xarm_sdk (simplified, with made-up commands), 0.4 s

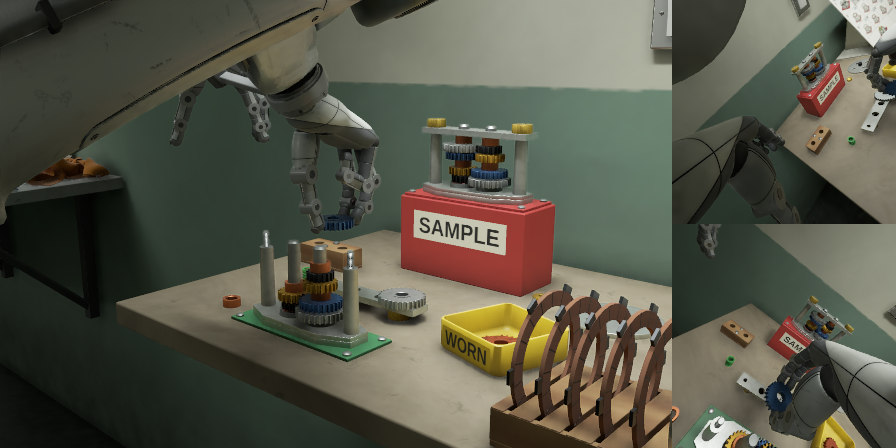R 557 206 120, 0 0 -100, 92 39 0, 38, tips 14 24 134, 26 79 135, 7 79 134, -11 46 60. L 500 480 189, 0 0 -100, -100 0 0, 104, tips 9 10 133, 25 -112 135, 6 -113 135, -11 -113 131. Camera 236 -559 303, 38 90 -23, 92 -39 -1
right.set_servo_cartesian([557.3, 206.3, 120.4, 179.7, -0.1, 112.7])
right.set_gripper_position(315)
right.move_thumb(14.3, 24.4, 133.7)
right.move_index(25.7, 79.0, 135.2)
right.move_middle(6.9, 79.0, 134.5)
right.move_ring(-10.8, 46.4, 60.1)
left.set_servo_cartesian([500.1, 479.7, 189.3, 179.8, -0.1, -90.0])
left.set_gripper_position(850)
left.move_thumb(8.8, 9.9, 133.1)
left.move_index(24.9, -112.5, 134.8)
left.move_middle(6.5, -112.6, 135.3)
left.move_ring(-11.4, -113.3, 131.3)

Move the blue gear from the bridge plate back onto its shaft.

right.set_servo_cartesian([504.4, 194.8, 125.0, 180.2, 0.0, 112.7])
right.set_gripper_position(195)
right.move_thumb(14.9, 39.8, 130.1)
right.move_index(24.5, 69.8, 133.3)
right.move_middle(6.8, 72.3, 132.6)
right.move_ring(-10.8, 45.9, 60.3)
left.set_servo_cartesian([500.2, 479.6, 189.3, 179.9, -0.1, -90.0])
